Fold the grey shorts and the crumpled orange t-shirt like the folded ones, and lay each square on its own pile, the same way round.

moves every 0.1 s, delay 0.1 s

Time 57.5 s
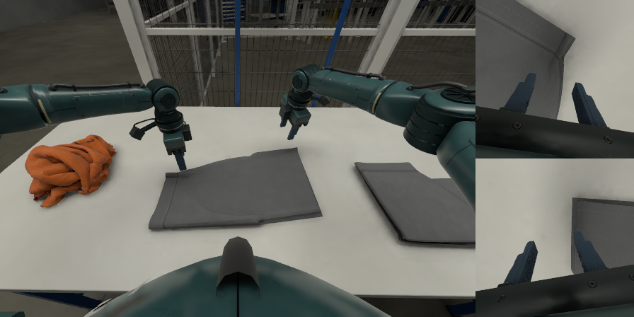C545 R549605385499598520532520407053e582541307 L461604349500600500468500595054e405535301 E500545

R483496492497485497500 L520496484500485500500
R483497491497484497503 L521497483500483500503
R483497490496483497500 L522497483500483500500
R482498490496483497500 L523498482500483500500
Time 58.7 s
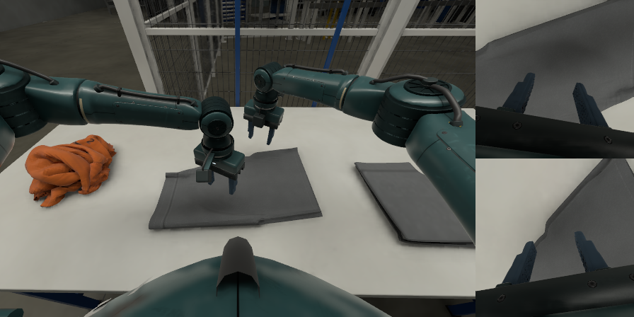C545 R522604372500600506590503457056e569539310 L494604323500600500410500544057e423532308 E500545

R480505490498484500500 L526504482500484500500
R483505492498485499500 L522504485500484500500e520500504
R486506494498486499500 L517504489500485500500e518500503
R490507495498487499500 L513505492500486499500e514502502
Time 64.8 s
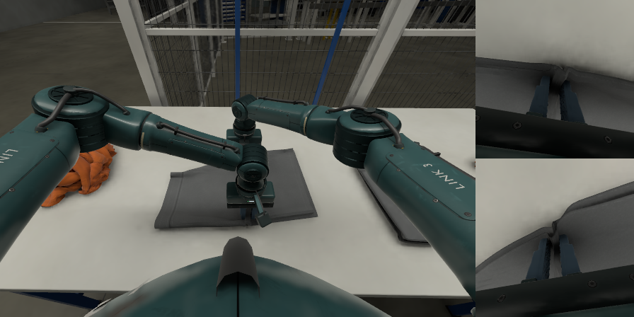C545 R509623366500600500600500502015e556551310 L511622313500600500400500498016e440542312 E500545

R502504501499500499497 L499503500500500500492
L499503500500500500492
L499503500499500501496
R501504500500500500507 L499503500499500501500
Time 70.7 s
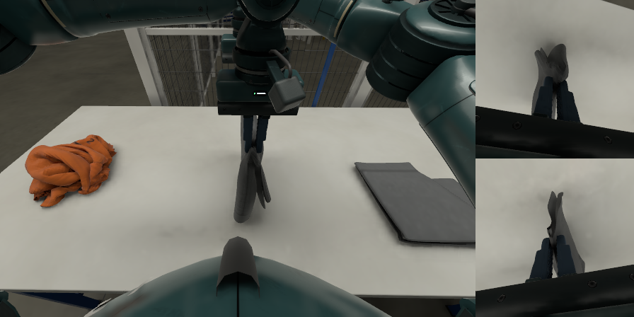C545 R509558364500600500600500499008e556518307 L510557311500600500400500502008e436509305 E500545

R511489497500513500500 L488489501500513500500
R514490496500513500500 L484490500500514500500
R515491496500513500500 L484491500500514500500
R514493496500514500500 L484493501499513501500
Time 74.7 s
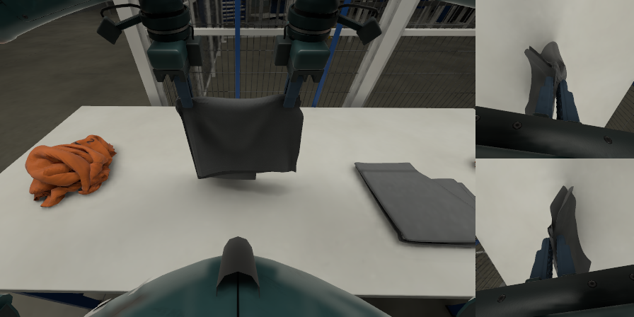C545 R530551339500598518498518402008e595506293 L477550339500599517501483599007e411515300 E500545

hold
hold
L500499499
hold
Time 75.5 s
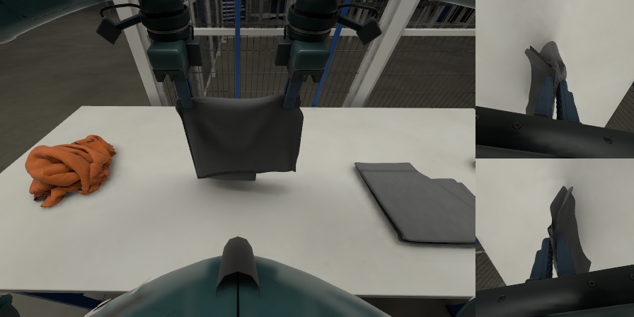C545 R531551339500598518499518402008e595506293 L477549339500599517501483599007e411515299 E500545

hold
hold
hold
hold
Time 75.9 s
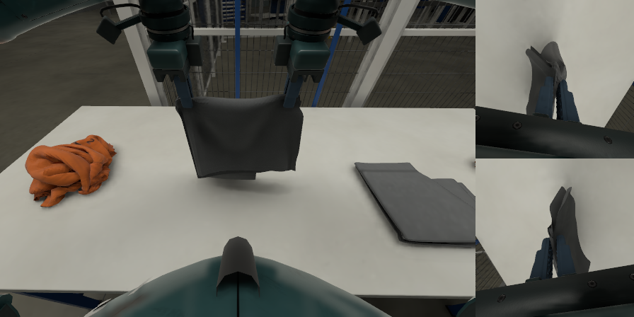C545 R531551339500598518499518402008e595506293 L477549339500599517501483599007e411515299 E500545

hold
hold
hold
hold
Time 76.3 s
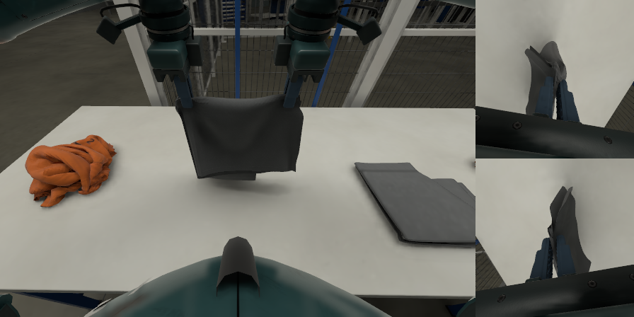C545 R531551339500598518499518402008e595506293 L477549339500599517501483599007e411515299 E500545

hold
hold
R500499500 L500499500
R500493500e500493500 L500493500e500491499
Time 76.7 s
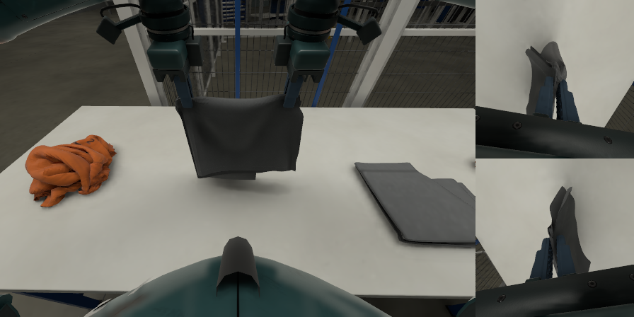C545 R530551339500598518499518402008e595506293 L477549339500599517501483599007e411515299 E500545

R500485500e500485500 L500485500e500483499
R500479499e500479500 L500479499e500478499
R500478499e500478500 L500478499e500478500
R500481500e500480500 L500480500e500480500
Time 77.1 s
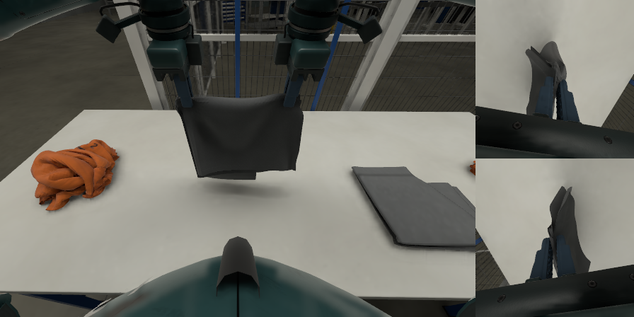C545 R530550339500598518499518402008e595506293 L477549339500599517501483599007e411514299 E500545

R500488500e500487500 L500488500e500487500
hold
hold
hold
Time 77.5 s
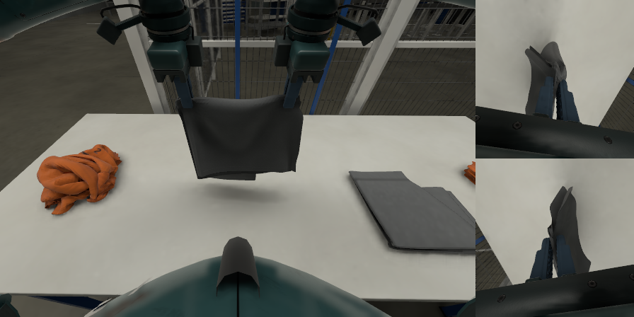C545 R530551339500598518499518402008e595506293 L477550339500599517501483599007e411514299 E500545

hold
hold
hold
hold
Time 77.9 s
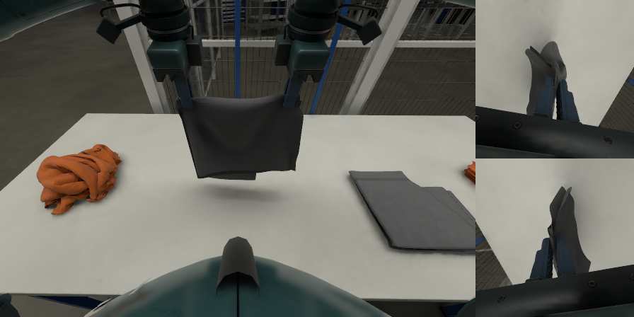C545 R530551339500598518499518402008e595506293 L477549339500599517501483599007e411514299 E500545

hold
B499498500
B499496500
B499493500
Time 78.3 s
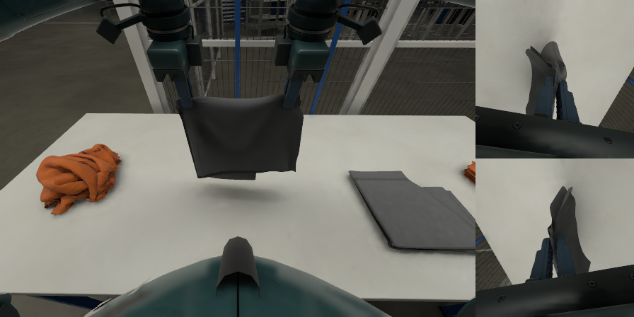C545 R531551339500598518499518402008e595506293 L477549339500599517501483599007e411514299 E500545

B499490500
B498488500
B498486500
B497483500
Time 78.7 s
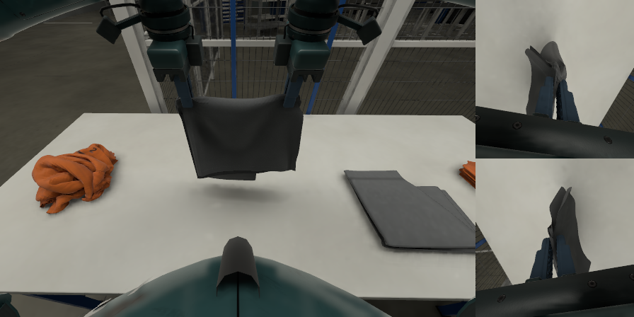C545 R530551339500598518499518402008e595506293 L477549339500599517501483599007e410514299 E500545

B497481500
B497479500
B497477500
B496475500
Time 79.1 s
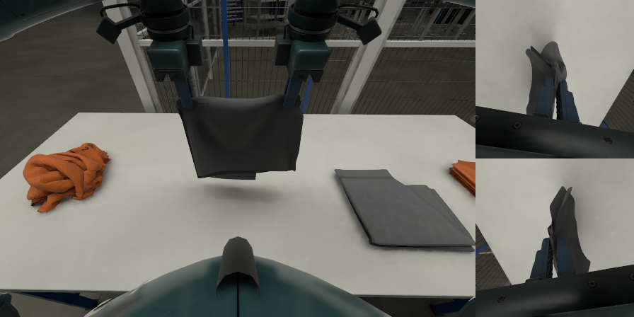C545 R530551339500598518499518402008e594506293 L477549339500599517501483599007e410514299 E500545

B496473500
B496471500
B495469500
B495468500
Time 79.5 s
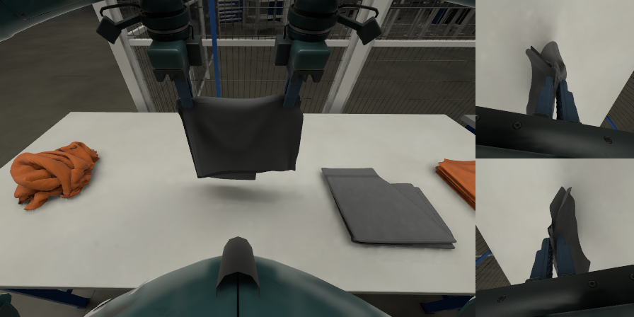C545 R530551339500598518499518402008e595506293 L477549339500599517501483599007e411514299 E500545

B495466500
B495465500
B495465500
B495464500
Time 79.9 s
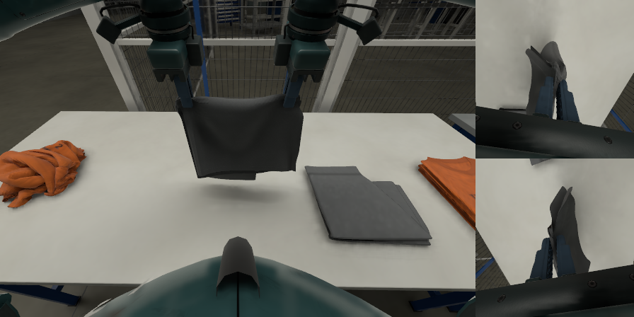C545 R530551339500598518499518402008e593506293 L477549339500599517501483599007e409514299 E500545

B494462500
B494461500
B494461500
B494461500
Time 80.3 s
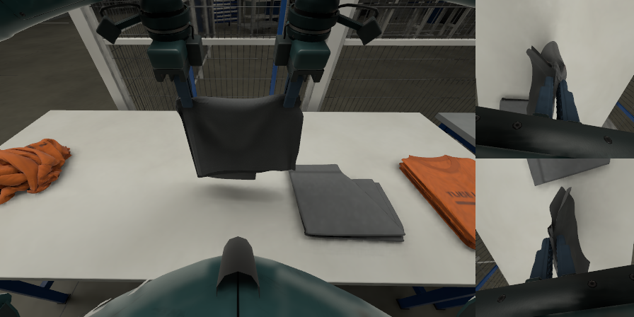C545 R530551339500598518499518402008e593506293 L477549339500599517501483599007e409514300 E500545

B494461500
B494461500
B494460500
B494461500
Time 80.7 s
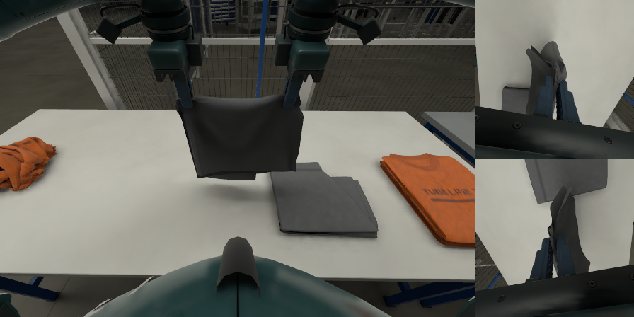C545 R530551339500598518499518402008e593506293 L477549339500599517501483599007e409514300 E500545

B495462500
B495462500
B495463500
B494465500
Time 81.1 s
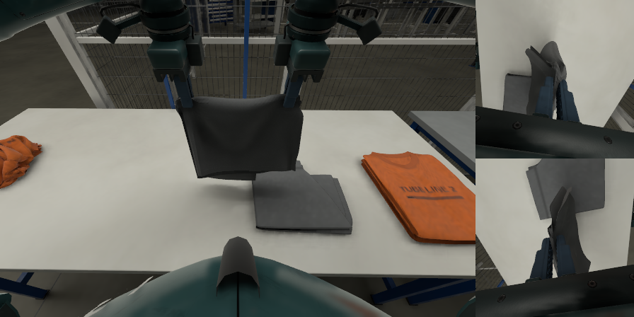C545 R530551339500598518499518402008e596506293 L477549339500599517501483599007e411514299 E500545

B495466500
B495466500
B495468500
B495469500
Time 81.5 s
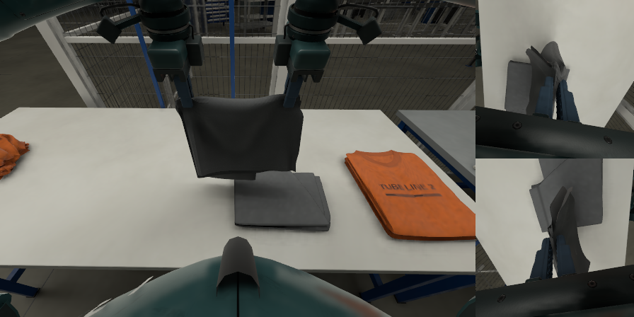C545 R530551339500598517499517402008e594506293 L477549339500599517501483599007e409514299 E500545

B496471500
B496473500
B496475500
B497476500
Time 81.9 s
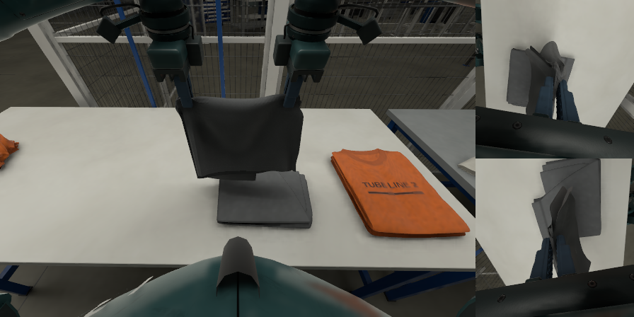C545 R530551339500598517499517402008e594506293 L477549339500599517501483599007e410514299 E500545

B497478500
B497481500
B497483500
B498486500
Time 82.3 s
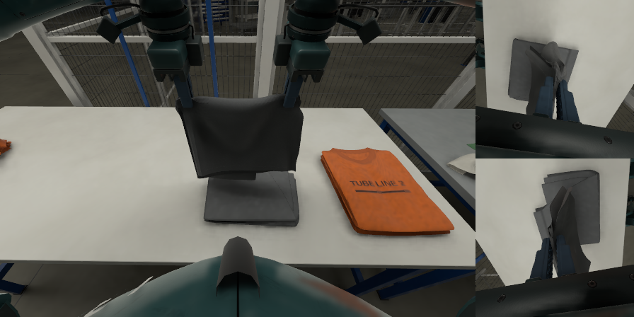C545 R530551339500598518499518402008e594506293 L477549339500599517501483599007e410514299 E500545

B498488500
B499490500
B499492500
B499495500
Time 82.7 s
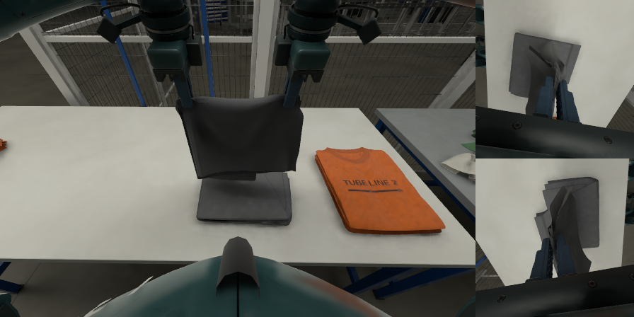C545 R530551339500598518499518402008e595506293 L477549339500599517501483599007e411514299 E500545

hold
hold
hold
hold
